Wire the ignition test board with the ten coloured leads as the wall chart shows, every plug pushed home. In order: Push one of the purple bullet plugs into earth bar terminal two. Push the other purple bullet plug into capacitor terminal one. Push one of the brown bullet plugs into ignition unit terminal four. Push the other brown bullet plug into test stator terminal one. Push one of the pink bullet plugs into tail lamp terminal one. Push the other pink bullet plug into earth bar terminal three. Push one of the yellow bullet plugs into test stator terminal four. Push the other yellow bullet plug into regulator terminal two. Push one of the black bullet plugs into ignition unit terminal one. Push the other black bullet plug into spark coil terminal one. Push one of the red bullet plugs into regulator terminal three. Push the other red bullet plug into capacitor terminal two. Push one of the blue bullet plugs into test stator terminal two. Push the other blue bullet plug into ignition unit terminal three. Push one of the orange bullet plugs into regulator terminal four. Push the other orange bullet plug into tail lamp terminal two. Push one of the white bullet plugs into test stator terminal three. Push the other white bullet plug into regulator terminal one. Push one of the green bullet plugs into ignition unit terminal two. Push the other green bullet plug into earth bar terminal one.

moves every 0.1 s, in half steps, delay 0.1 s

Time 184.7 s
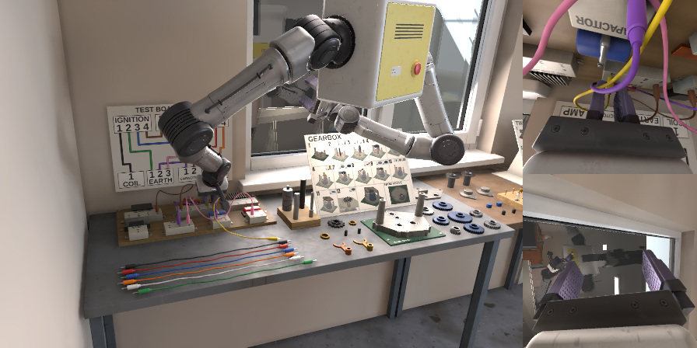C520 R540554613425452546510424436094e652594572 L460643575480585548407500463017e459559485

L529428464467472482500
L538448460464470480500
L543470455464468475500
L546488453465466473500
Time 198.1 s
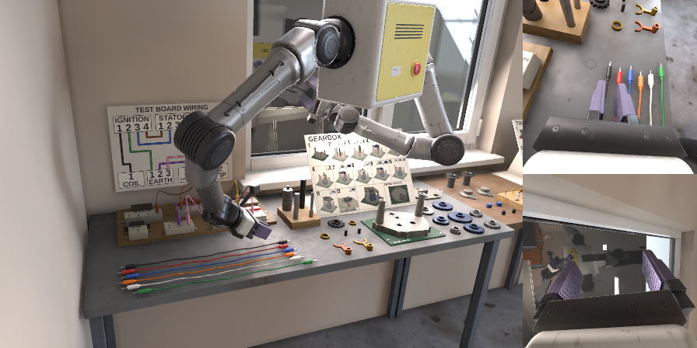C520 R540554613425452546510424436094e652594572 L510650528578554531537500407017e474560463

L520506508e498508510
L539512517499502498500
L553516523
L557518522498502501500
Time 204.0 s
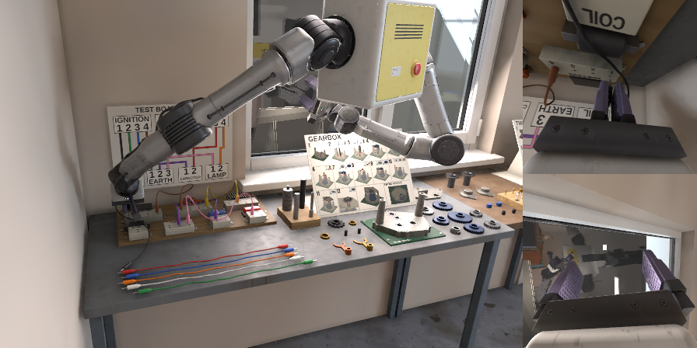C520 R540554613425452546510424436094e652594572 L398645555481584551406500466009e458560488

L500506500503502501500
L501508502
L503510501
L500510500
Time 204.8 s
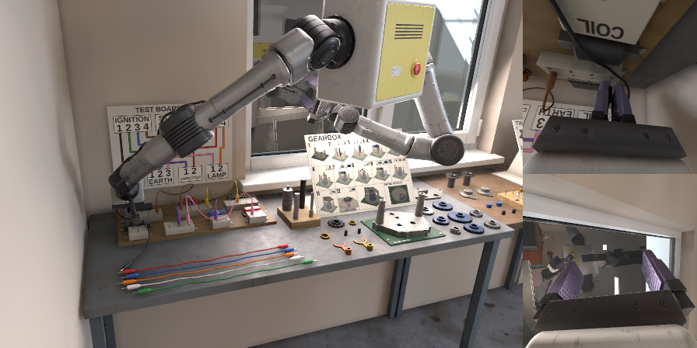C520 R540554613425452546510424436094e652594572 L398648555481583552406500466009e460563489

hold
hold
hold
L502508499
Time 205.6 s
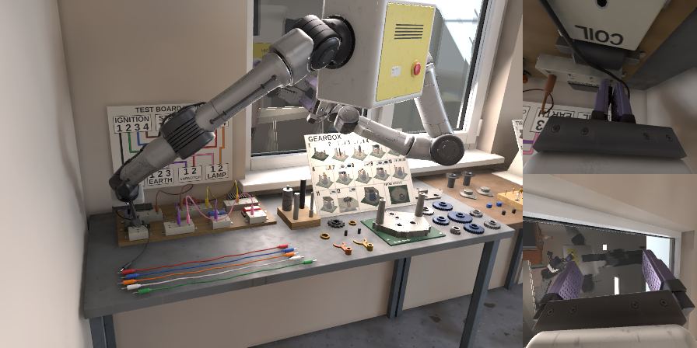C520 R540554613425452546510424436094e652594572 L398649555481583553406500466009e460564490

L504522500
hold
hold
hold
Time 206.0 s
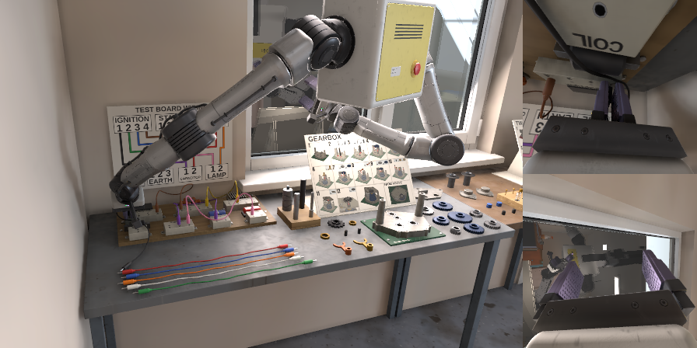C520 R540554613425452546510424436094e652594572 L398650555481583553406500466009e461565491

hold
L502508499
L500502500497500499510e494492505
L500500500497500499508
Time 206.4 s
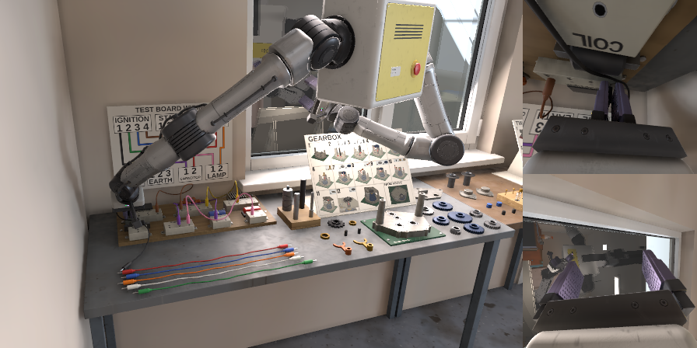C520 R540554613425452546510424436094e652594572 L398650555481583553406500466009e461565491

hold
hold
hold
hold
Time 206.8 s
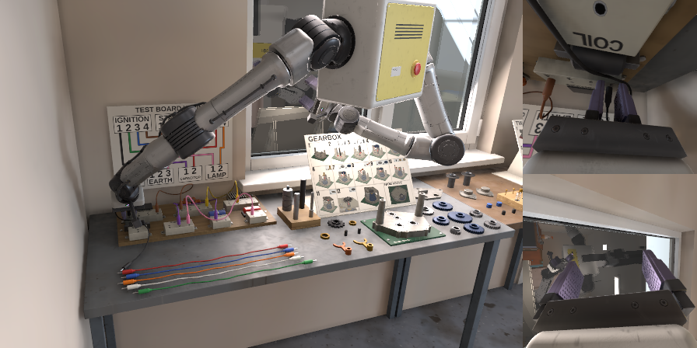C520 R540554613425452546510424436094e652594572 L398650555481583552406500466019e460564491

hold
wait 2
L502484495
L504464489496502497500
L507440481487506495500
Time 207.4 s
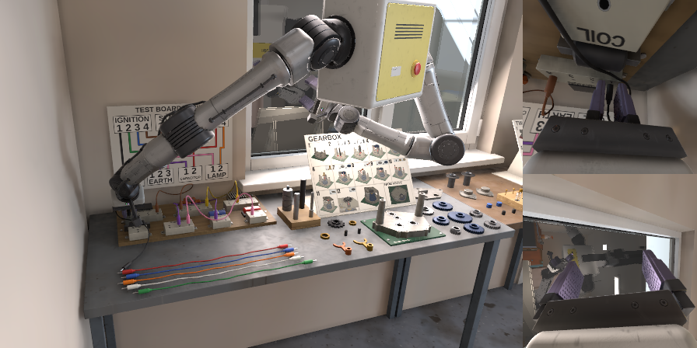C520 R540554613425452546510424436094e652594572 L398648554482583552406500466017e459563490

L509422478480510494500
L516418468470516492500
L522428458462518489500
L525446450456520488500
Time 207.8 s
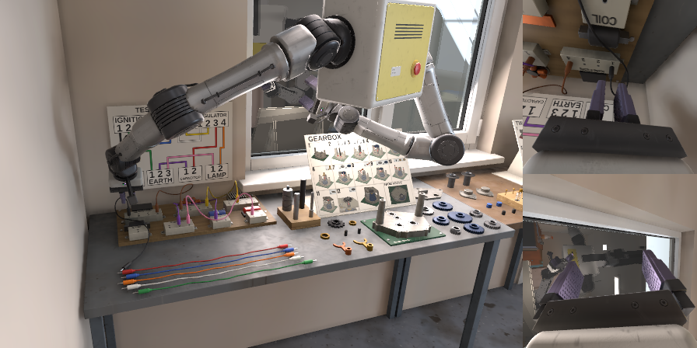C520 R540554613425452546510424436094e652594572 L401633548489592538403499475017e455550482

L527466445453522489500
L530484441452522492500
L532494438451522495500
L532500436451522495500
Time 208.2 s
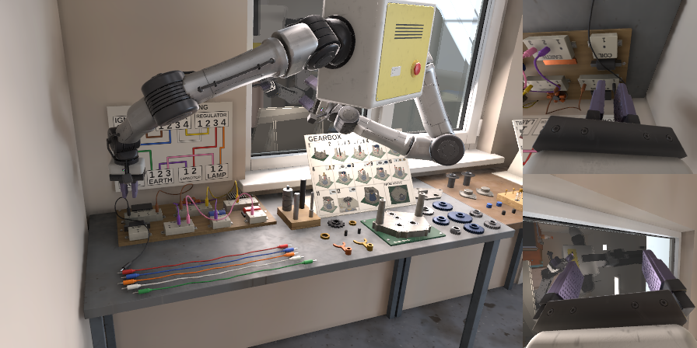C520 R540554613425452546510424436094e652594572 L407626537499600506401499490017e453541479

L528502438450522497500
L525510441451522499500
L525518446452522501500e494506516
L523528451451522504500
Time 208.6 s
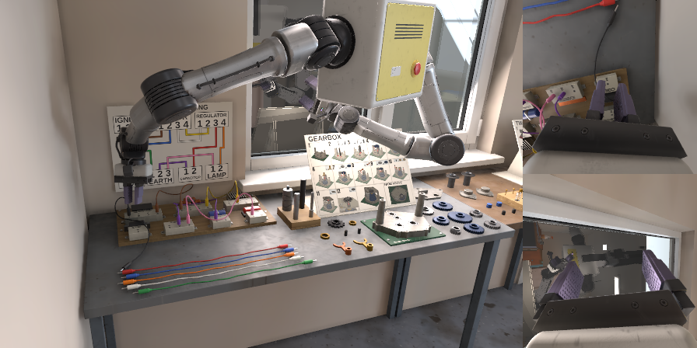C520 R540554613425452546510424436094e652594572 L413628524498596471400500506017e453541479

L519534456452522505500
L518540458452522507500
L516544459454522511500
L512550465455522513500
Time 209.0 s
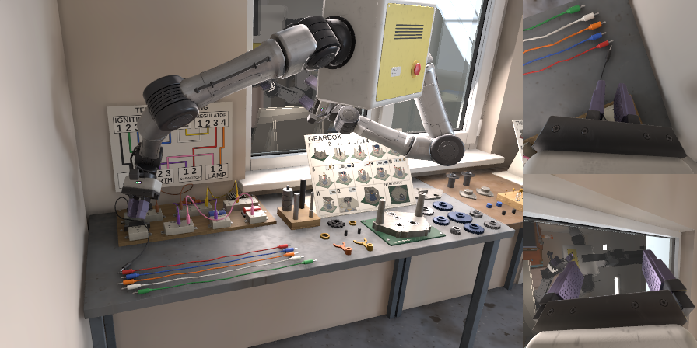C520 R540554613425452546510424436094e652594572 L416635514487580441402500522017e452545485

L510554471457520512500
L508556479463516511500
L506550484472514511500
L503530492486508507500
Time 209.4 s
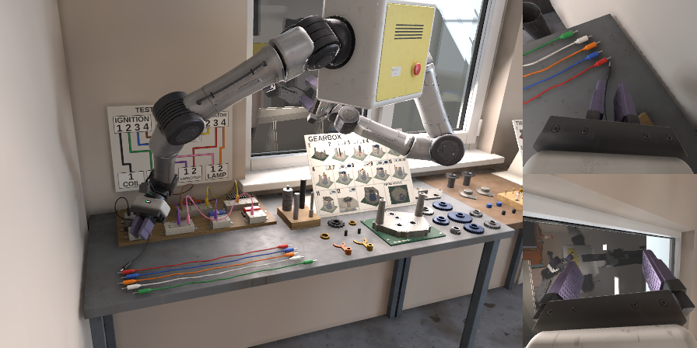C520 R540554613425452546510424436094e652594572 L418646508472558424406500535017e454556494

hold
L497500499500500500500
hold
L499502498
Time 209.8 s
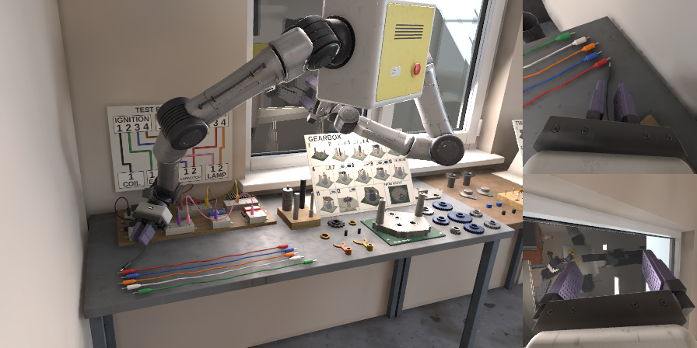C520 R540554613425452546510424436094e652594572 L418649508469555422407500537017e455560497

L493506481500498500500
L484514461
L479518446500496500500
L478522444499496498500
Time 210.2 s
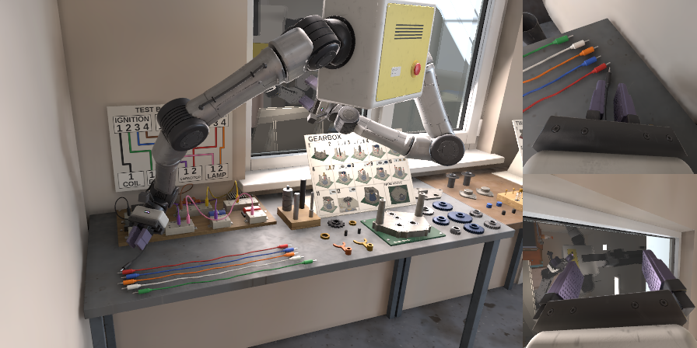C520 R540554613425452546510424436094e652594572 L416651502470555422407500536017e456560496

L482522458500496500500
L490524474500498500500
L497522488
L498518496
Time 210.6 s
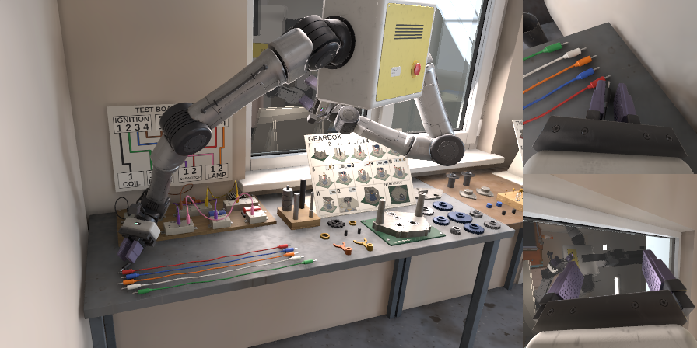C520 R540554613425452546510424436094e652594572 L413656494472554421406500533017e458563496

L498512501
L500510500
hold
hold
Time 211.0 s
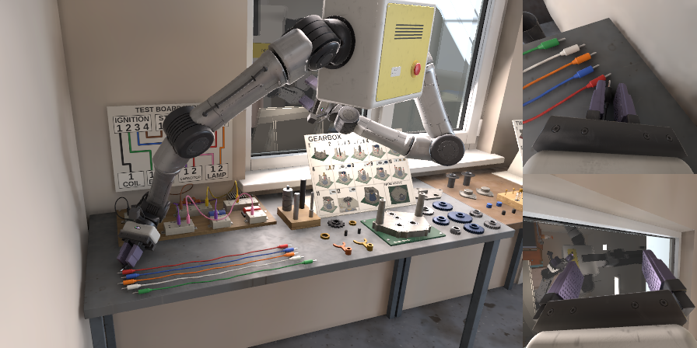C520 R540554613425452546510424436094e652594572 L413658494472554421406500533017e459566498

L500504500500500500483
hold
hold
hold
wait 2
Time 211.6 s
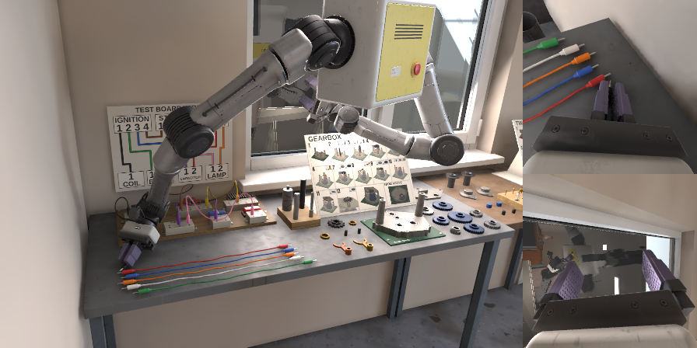C520 R540554613425452546510424436094e652594572 L413658494472554421406500533009e459566498

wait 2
L504482503504498498500e489476485
L503458505509496496500e479454466
L498434510519490493500e474432446
L496424515529486491500
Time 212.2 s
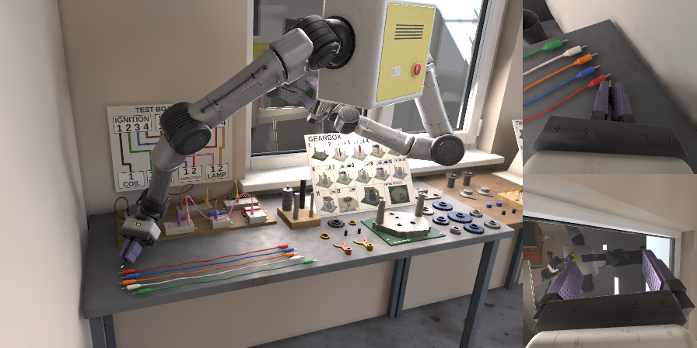C520 R541554613425452546510424436094e652594572 L413654495473557422405500532009e457561495

L497426521540482490500
L498438523546480489500
L497452521548478488500
L498462523548478490500
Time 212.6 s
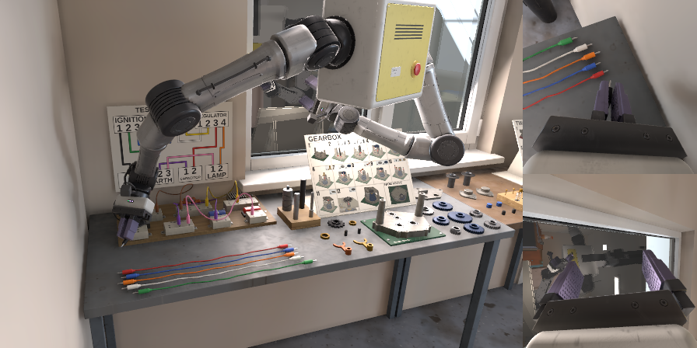C520 R540554613425452546510424436094e652594572 L413640499486577438402500521009e454546482

L499472525548478495500
L500478524549478496500
L501486526550478498500
L502490528550478498500
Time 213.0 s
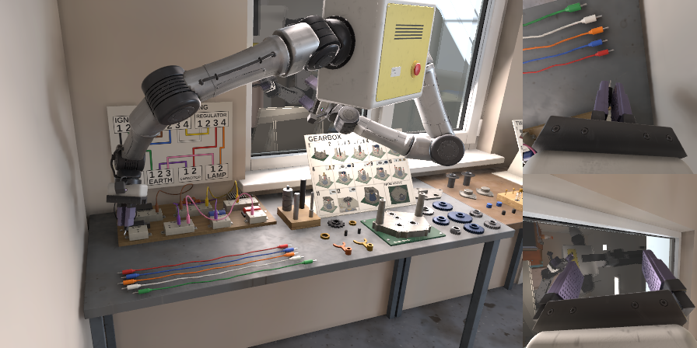C520 R540554613425452546510424436094e652594572 L412633504498594467400500505009e455538472

L503494530549480501500
L504496531550480503500
L504500531549478505500
L504500531550478507500
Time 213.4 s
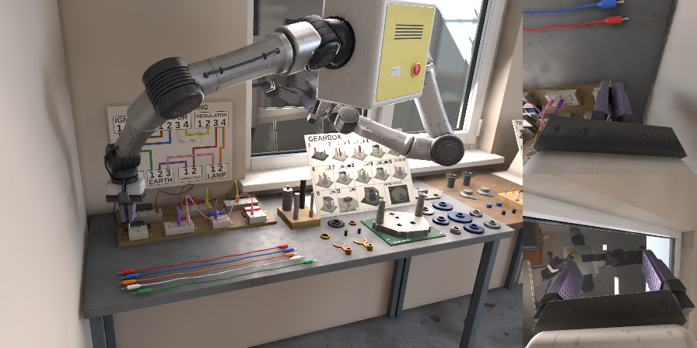C520 R540554613425452546510424436094e652594572 L413632510500600502400500490009e458534465

L507506532549478510500
L505514533547480511500
L505534538543482511500
L501548544534484510500
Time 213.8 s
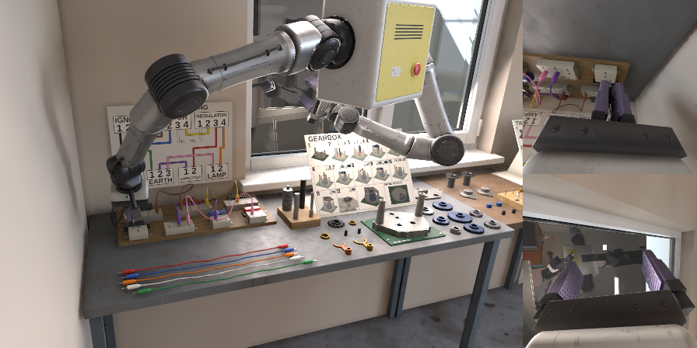C520 R540554613425452546510424436094e652594572 L414633517491593536403500475009e461533461

L496552546522488509500
L491548546513494505500
L489532538505498502500
L490516529
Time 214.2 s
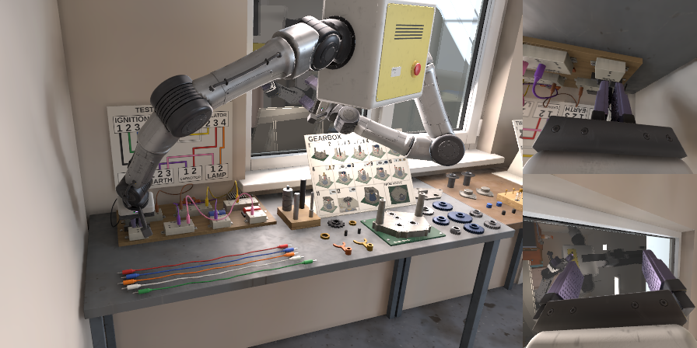C520 R540554613425452546510424436094e652594572 L413643527482584551406500466009e462544465

L493504517
hold
L500500500
hold
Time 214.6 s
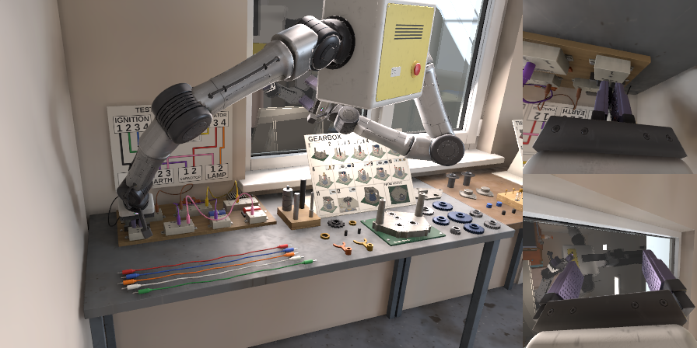C520 R540554613425452546510424436094e652594572 L412646531482584551406500466009e461547468

hold
L500502500
L501506497503498501500
L501510497
L502510499
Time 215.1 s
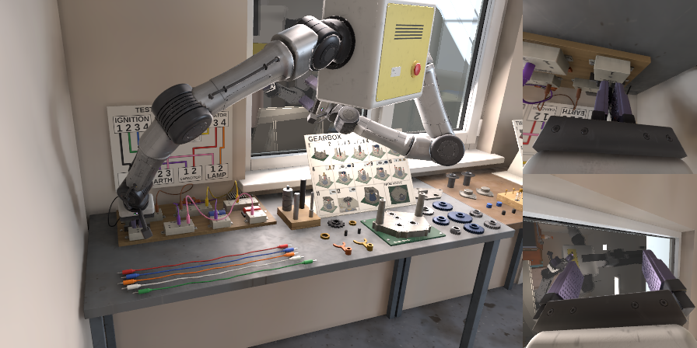C520 R540554613425452546510424436094e652594572 L412646531481583552406500466009e462548468

L501508502
L500508500
hold
hold
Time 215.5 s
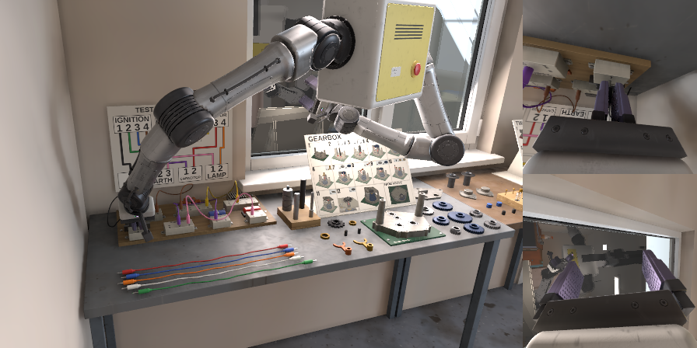C520 R540554613425452546510424436094e652594572 L412647531481583553406500465009e462550469

L500504500498500501500
hold
hold
L500508500
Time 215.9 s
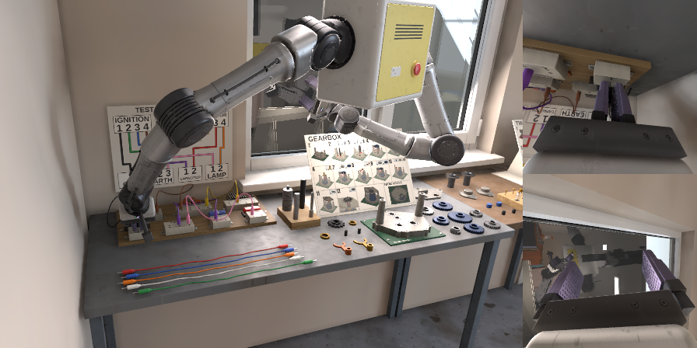C520 R540554613425452546510424436094e652594572 L412648530481583552406500466009e462550469

L502512499e499506507
L503516501e500508509
L504516500e503510505
L504518500e503514507
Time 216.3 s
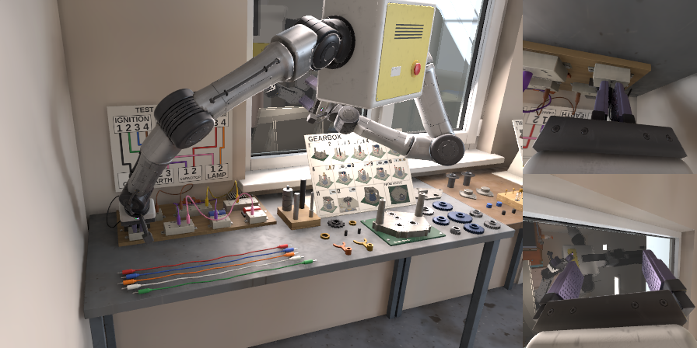C520 R540554613425452546510424436094e652594572 L412649530481583552406500466009e462551470

L504520500e502514508
L504520500e500512509
hold
hold
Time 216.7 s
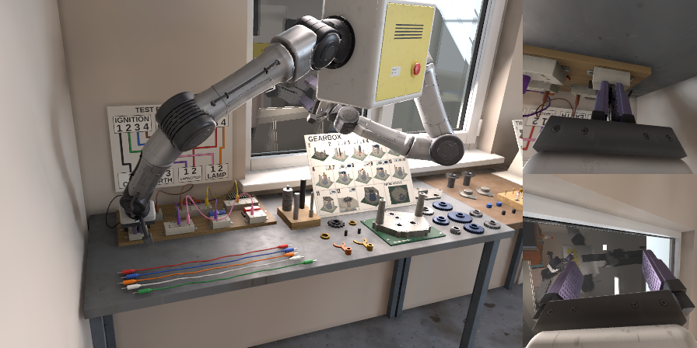C520 R540554613425452546510424436094e652594572 L412651530480583553406500465009e463552470

hold
L502506499
L500500500497500499510
L500498500497500499508
hold
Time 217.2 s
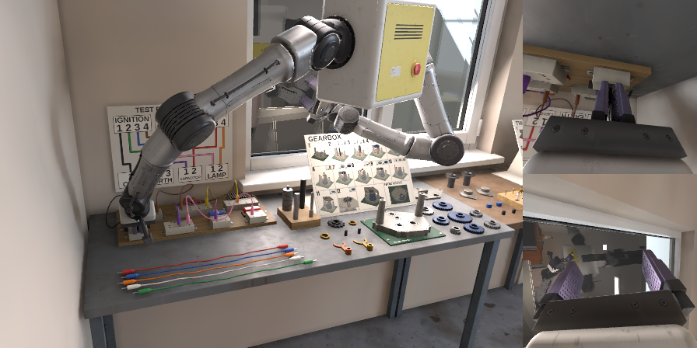C520 R540554613425452546510424436094e652594572 L412651530481583552406500465009e463552470

hold
hold
hold
hold
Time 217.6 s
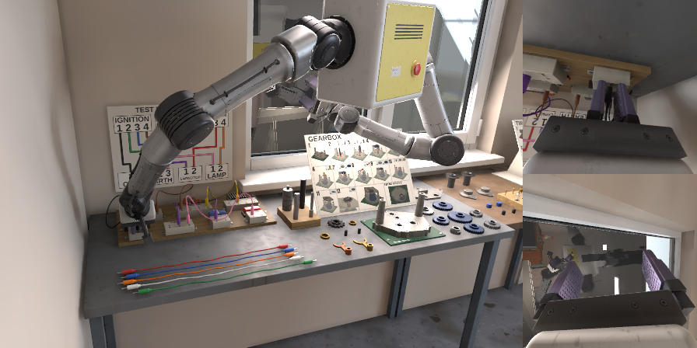C520 R540554613425452546510424436094e652594572 L412650530481583552406500465017e462551470

hold
L502482495499502498500
L504460489496506497500
L506436484490512498500
L510420480482518495500
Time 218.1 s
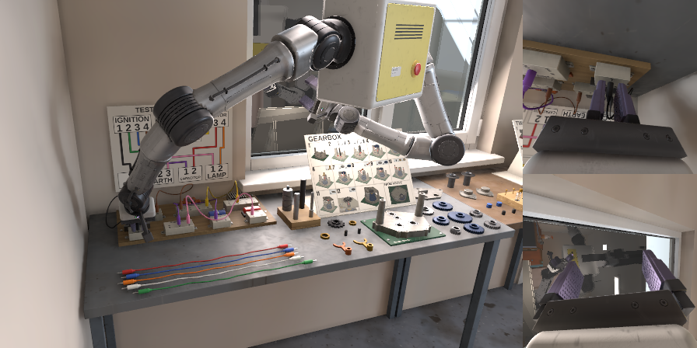C520 R540554613425452546510424436094e652594572 L413647529483584551406500467017e461547468

L518418473474526492500
L522426467468534493500
L524450462464538495500
L525470459461538497500
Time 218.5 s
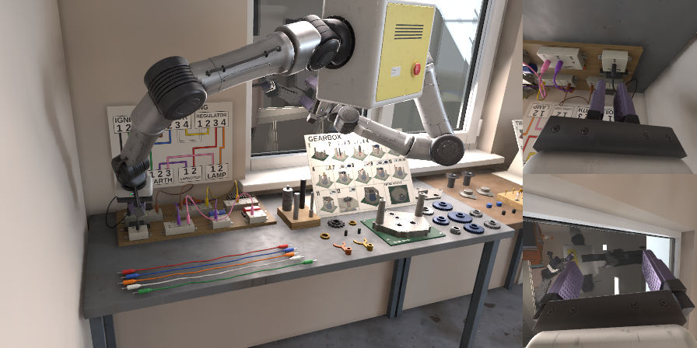C520 R540554613425452546510424436094e652594572 L416630524494592538401499485017e459532463

L524488457460538499500
L522496458461540503500
L524500457461540506500
L522500458461538507500
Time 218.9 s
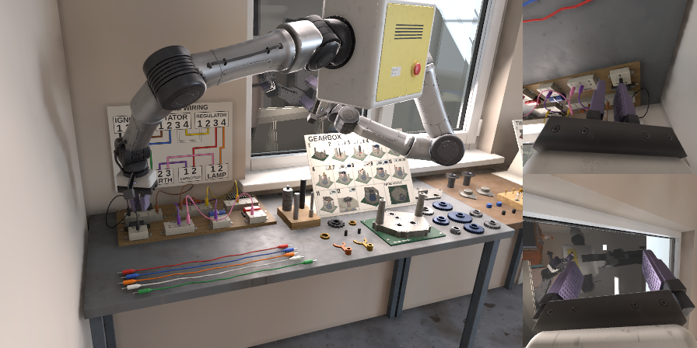C520 R540554613425452546510424436094e652594572 L421626515501599511401499513017e460528461

L520500457463538511500
L518504458464538513500
L515510462464538517500
L513516467465538519500
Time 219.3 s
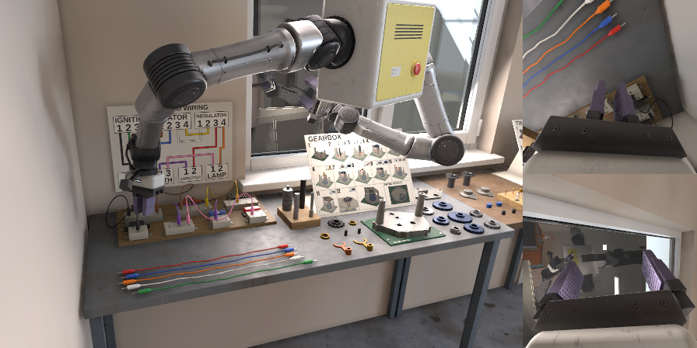C520 R540554613425452546510424436094e652594572 L425626506492599485409499541017e460527460

L511522472467538520500
L509530473469540524500
L507532477470540525500e496526515
L507532477471538527500
